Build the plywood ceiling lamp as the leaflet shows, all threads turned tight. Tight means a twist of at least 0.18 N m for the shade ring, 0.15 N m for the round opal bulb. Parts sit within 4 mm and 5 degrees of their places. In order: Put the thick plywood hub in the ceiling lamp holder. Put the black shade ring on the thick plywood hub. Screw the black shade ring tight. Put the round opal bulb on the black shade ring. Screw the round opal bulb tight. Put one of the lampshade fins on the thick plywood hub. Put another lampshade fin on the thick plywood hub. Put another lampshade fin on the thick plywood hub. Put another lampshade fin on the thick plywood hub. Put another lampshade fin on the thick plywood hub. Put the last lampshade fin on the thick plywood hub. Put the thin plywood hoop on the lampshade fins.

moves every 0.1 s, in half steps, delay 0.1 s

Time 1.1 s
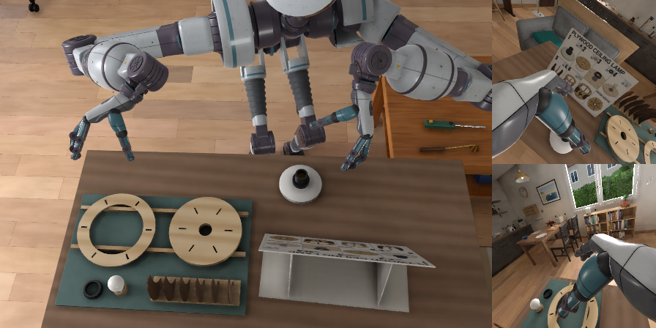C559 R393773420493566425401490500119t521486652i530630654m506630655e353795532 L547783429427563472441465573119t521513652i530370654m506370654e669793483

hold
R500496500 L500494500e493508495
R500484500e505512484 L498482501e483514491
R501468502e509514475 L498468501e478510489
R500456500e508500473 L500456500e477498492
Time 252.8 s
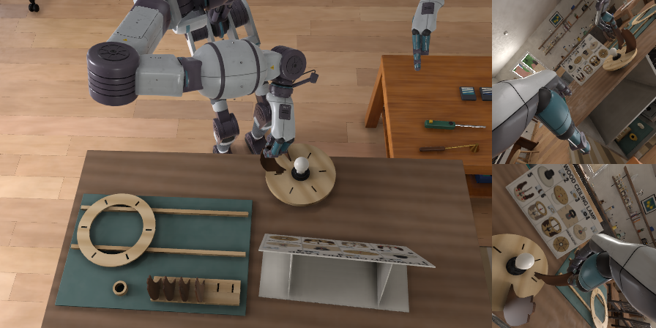C559 R504795436466594493511497401000t521548653i534568654m509566655e415710435 L624789514509593464530532590083t521514652i522375654m508446593e619743669

R501512502
R500508500e500498500
R498506499
R498504499
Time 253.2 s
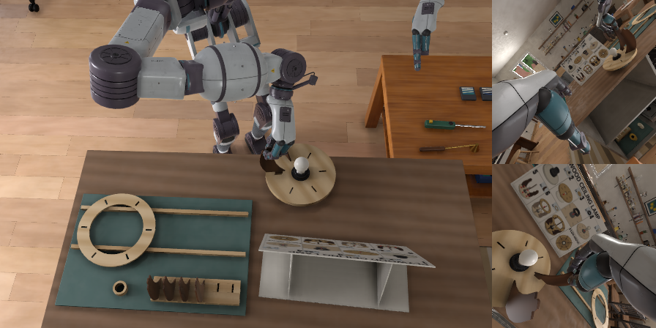C559 R504798436464593494513498401000t521548653i534568654m509566655e416711434 L624789514509593464530532590083t521514652i522375654m508446593e619743669

R499504498
R499506498
R499506498
R500506500
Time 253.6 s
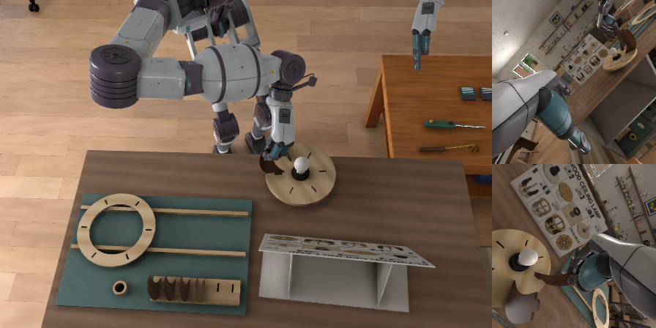C559 R504799436464593494513499401000t521548653i534568654m509566655e416712434 L624789514509593464530532590083t521514652i522375654m508446593e619743669

R500504500
hold
hold
hold
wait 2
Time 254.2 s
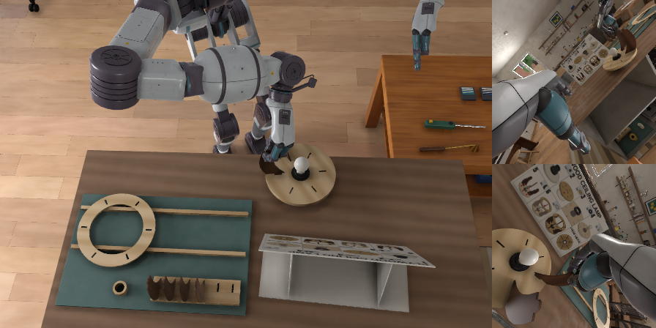C559 R504800436464593494513498401000t521548653i534568654m509566655e416712434 L624789514509593464530532590083t521514652i522375654m508446593e619743669

hold
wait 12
R501506502
R501512502
R500516500
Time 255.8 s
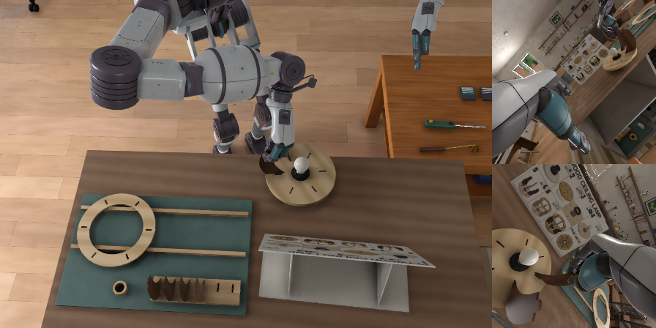C559 R504801436464593494513499401000t521548653i534568654m509566655e416713434 L624789514509593464530532590083t521514652i522375654m508446593e619743669

R500512500t501510496i499495498m499494497
R500508500t500503499i500498499m500498499
Rt500499500i500501500m500501500
R500504500
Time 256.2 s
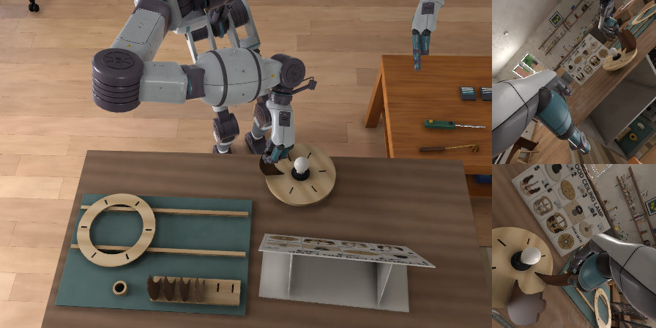C559 R504803436464593494513498401000t521547653i534568654m509566654e416714433 L624789514509593464530532590083t521514652i522375654m508446593e619743669

Ri500501500m500501500
Rt500499500i500501500m500501500
Rt500497500i500504500m500503500
Rt500493500i500507500m500509500
